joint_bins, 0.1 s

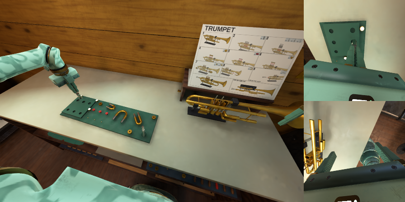R joints 90 79 -66 125 -130 133 -122, 360 -360 241, -1 0 -100, -87 -50 1, 110. L joints 97 73 -100 71 -116 96 -138, 471 569 108, 0 0 -100, 95 -30 0, 3. Torso joints 329. Base. Head 15 48. Camera 145 21 524, 65 17 -74, 26 -97 0

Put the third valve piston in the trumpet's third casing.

128 128 128 128 128 128 128 255 131 127 130 145 123 134 144 1 128 128 128 128 128 128
